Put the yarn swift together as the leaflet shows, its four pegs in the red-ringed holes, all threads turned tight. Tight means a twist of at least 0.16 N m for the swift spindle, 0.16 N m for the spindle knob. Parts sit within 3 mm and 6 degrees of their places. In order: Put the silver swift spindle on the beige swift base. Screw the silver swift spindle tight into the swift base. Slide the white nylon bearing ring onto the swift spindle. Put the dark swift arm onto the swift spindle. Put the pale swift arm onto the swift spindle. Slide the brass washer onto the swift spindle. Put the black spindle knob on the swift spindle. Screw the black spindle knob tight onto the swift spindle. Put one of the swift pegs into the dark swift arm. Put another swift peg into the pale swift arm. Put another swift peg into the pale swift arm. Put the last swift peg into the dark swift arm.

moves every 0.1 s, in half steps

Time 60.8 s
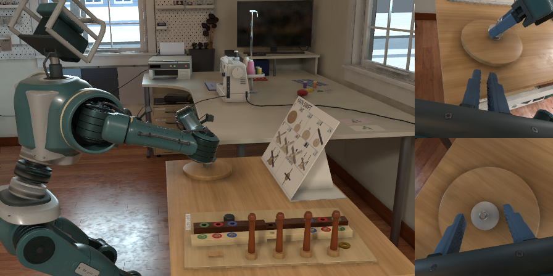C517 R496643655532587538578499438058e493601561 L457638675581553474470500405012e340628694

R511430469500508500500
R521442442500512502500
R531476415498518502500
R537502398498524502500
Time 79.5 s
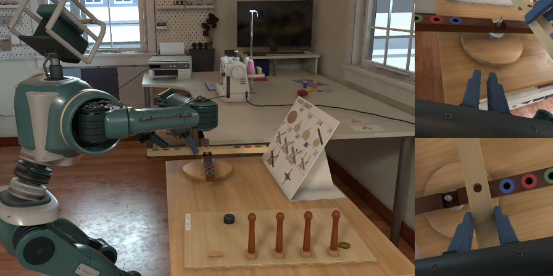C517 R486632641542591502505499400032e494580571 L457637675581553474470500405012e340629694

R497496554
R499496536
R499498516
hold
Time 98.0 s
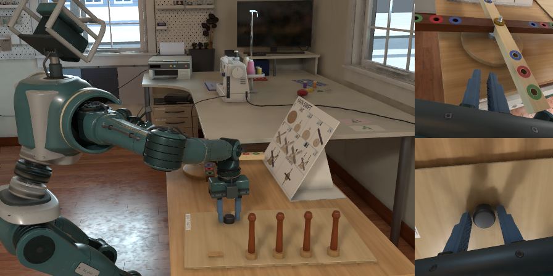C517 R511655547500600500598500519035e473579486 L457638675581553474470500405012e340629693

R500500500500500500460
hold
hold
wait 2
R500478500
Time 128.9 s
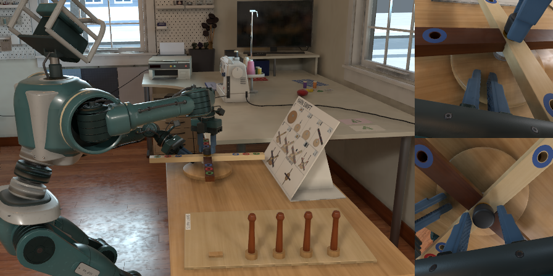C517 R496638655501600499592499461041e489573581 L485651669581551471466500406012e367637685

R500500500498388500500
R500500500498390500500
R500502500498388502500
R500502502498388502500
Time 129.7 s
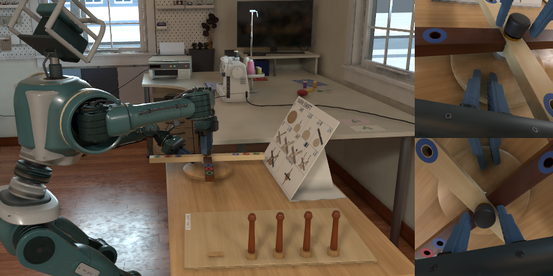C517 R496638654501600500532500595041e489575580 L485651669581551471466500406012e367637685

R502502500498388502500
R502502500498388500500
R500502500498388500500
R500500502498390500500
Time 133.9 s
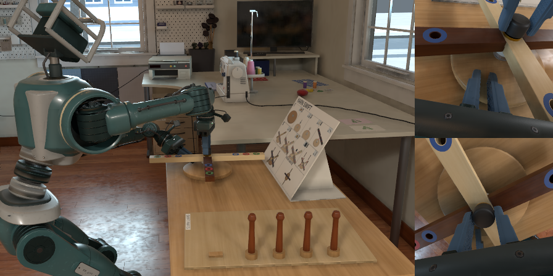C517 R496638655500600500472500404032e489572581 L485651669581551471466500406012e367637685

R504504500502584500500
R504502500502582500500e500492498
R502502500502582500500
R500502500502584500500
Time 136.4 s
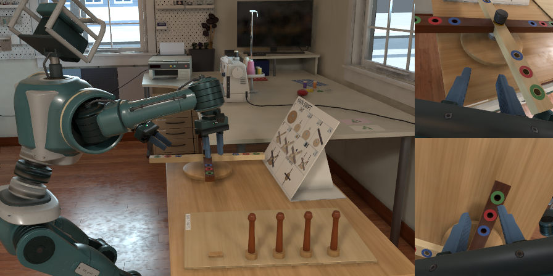C517 R502627612506599492418501442042e497559540 L458638676580553471466500406040e341628694

R516496390492482497500
R516496390492484497500
R516496392494484497500
R516496392493482495500e467510401
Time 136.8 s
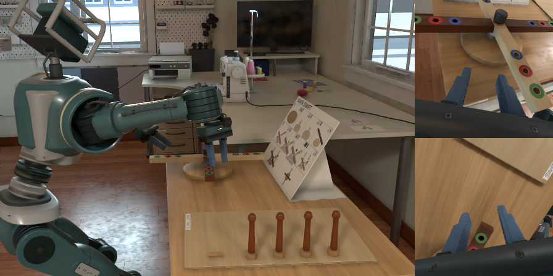C517 R506626586511599489428500431042e493562518 L457638676580553471466500406040e341628695

R516496392493482495500
R516494392493484495500
R516494392493484495500
R516496392493484495500
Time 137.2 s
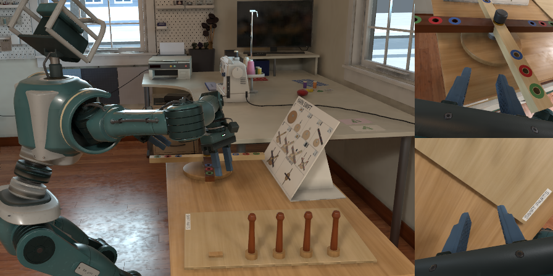C517 R509625563517598487437500422042e483568497 L457638676580553471465500406040e341628695

R516496392493484495500
R516496392493484495500
R516494392493484495500
R517494394495482494500
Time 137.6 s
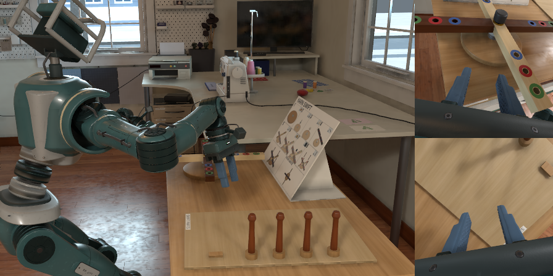C517 R513624540523596486447500415042e467580481 L457638676580553471465500406040e341628695

R517496394495482494500e422560457
R516496392495484494500e423560465
R517496394495484494500e427552474
R515496394495484494500
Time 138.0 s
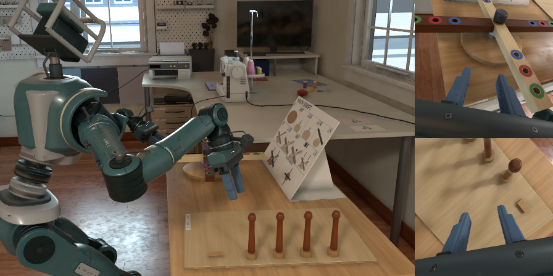C517 R516623520528595487457500410042e450592473 L457638676580553471466500406040e341628694

R514504408495484494500
R512522427495488494500
R510532453498492496500
R504532478e480516498
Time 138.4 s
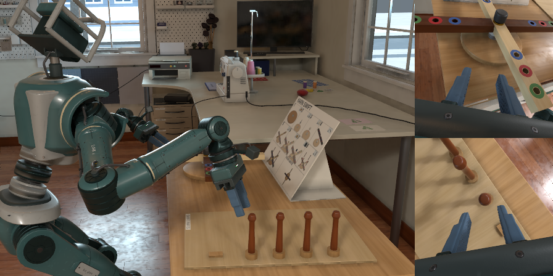C517 R519626501533594488467499406042e439597470 L457638676580553471466500406040e341627694

R501524494
L500500500
hold
hold
hold
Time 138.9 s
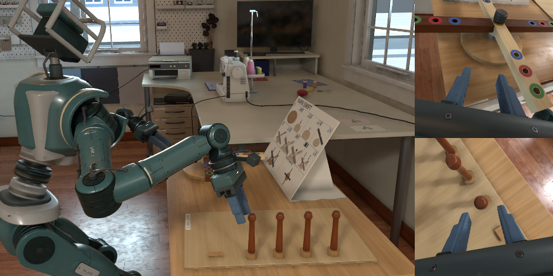C517 R519629500533594488467499406042e438598470 L457638676580553471466500406040e341628695

hold
R506518497
R512536495
R516548495
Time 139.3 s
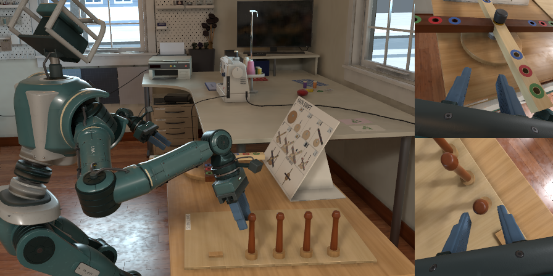C517 R520634500533594488467499406042e438598470 L457638676580553471466500406040e341628695

R518550494e502504502
R516544495
R514534495
R510524497
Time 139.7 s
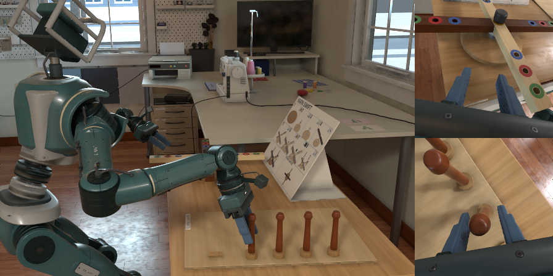C517 R524643499533594488467499406042e439598471 L457638676580553471466500406040e341628694

R506518497
R504510498
hold
hold
R500500502500500500460
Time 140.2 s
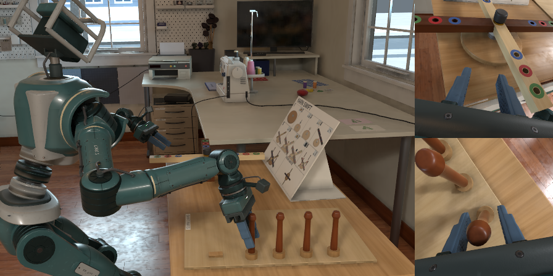C517 R524645498533594488467499406042e440597471 L457638676580553471466500406040e341628694

R500500502500500500460
R500500500500500500460
R500498500500500500467
hold
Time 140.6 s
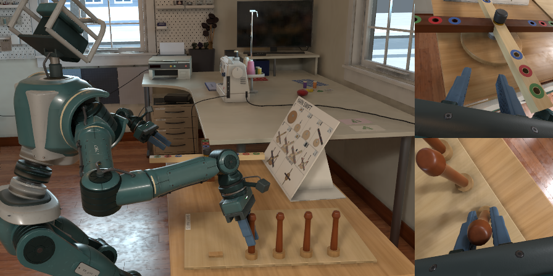C517 R524645498533594488467499406017e440597471 L457638676580553471466500406040e341628694

R500500500
hold
hold
R500478500
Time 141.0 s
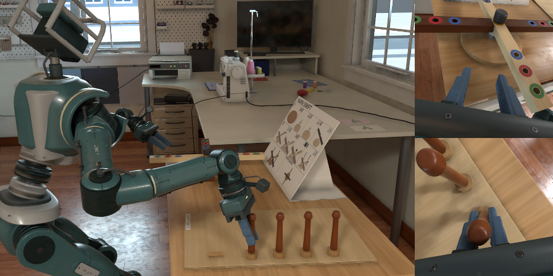C517 R524645498533594488467499406015e440597471 L457638676580553471466500406040e341628694

R498456504500498500500e504502502
R498440522500496500500
R496438547500492500500
R495456575500486500500
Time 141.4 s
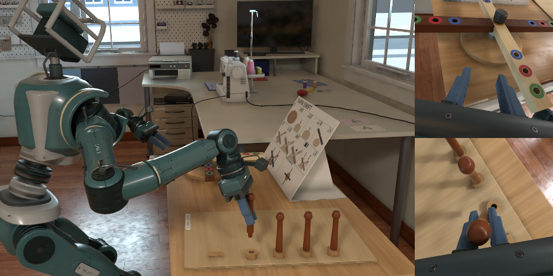C517 R524632505534593489472499404015e442596471 L457638676580553471466500406040e341628694

R493480597500480500500e543480510
R494492607500480500500e551476513
R494494609500480500500e558472519
R492494609500478500500
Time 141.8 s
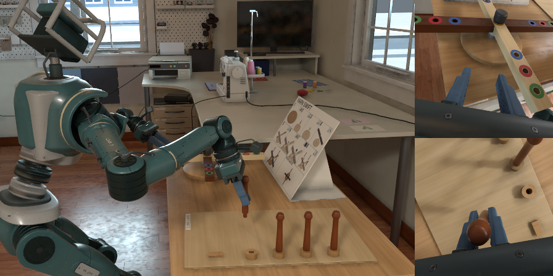C517 R522630528535593494486499401015e453591474 L457638676580553471466500406040e341628694

R492492609502478500500
R492494609502480500500
R492494609500480500500
R492492607500478500500
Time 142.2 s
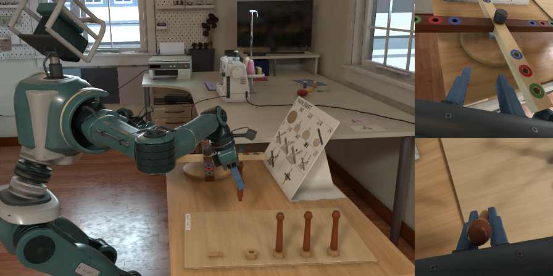C517 R520629551536593499501499400015e468579482 L457638676580553471466500406040e341627694

R492492607502478500500
R492492609502478500500
R494492609502480500500
R492492609502480500500e554448586
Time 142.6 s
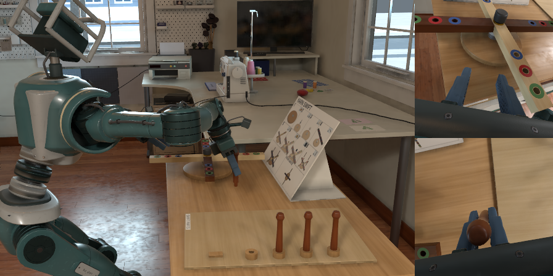C517 R519628575535593505517499401015e482568496 L457638676580553471466500406040e341627694

R492492607500478500500
R492490607500478500500
R492492607502480500500
R492492609502480500500
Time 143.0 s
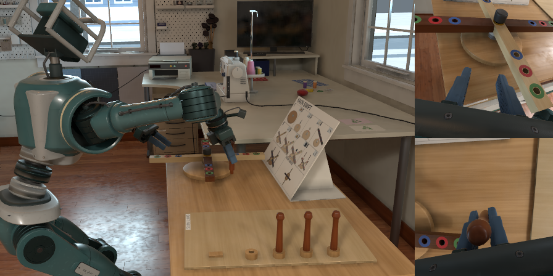C517 R517626598534593511532499405015e492560516 L457638676580553471466500406040e341628694

R490492609500478500500e522478594
R490494607500478500500e515480595
R490492607502480498500e510488589
R488492608502480500500e506496590
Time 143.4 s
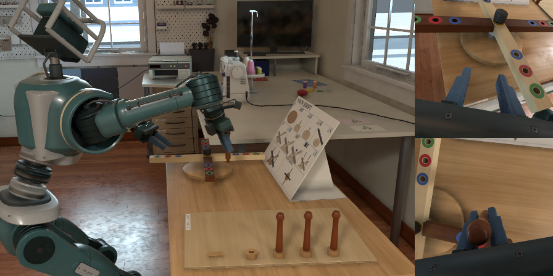C517 R515625621532593516546499411015e495556537 L457638676580553471466500406040e341628694

R484492608500478500500e500496592
R481492606500478500500e494500591
R479492606502480500500e490504589
R475494605502480500500
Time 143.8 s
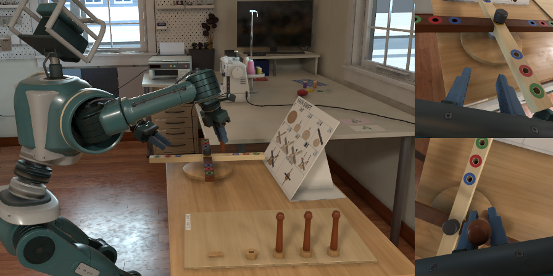C517 R511623644528594520559500419015e495556557 L457638676580553471466500406040e341628694

R473492605500478498500
R469492603500480498500
R467492603502480500500
R465494602502480500500
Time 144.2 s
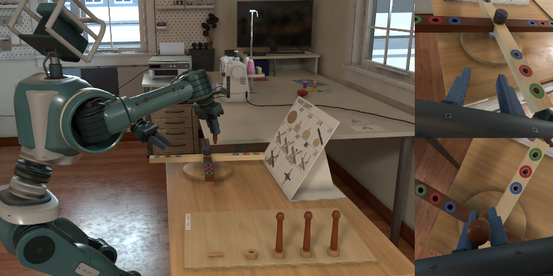C517 R504622666525594525571500430015e489559576 L457638676580553471466500406040e341628694

R467494599500480500500
R465492600500480500500
R466496595502480498500
R471512579502484498500
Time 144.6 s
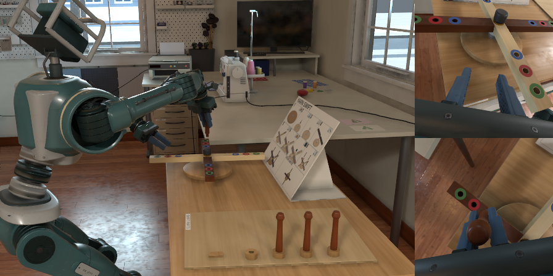C517 R496621687521594528581499441015e478564595 L457638676580553471466500406040e341628694

R481526556500488500500
R491532533
R497528512502498498500
R500516502
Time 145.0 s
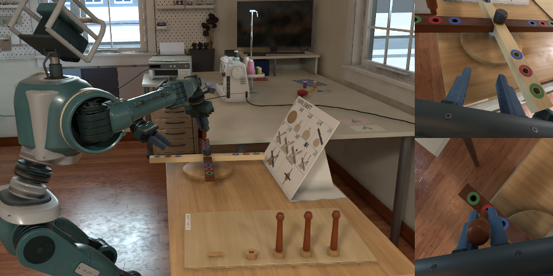C517 R494627693520593529583499444015e470571603 L457638676580553471466500406040e341628694

hold
hold
R504508502
R506514501
R504514502
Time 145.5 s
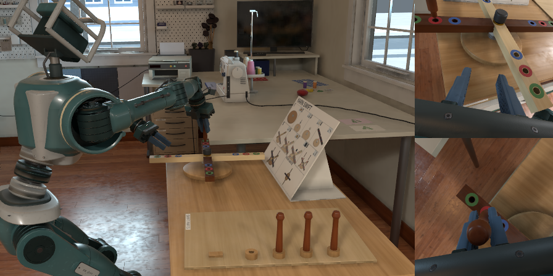C517 R495629693520593529583499444015e470572603 L457638676580553471466500406040e341628694

R502510500
R500508498
R500508498
R502506500
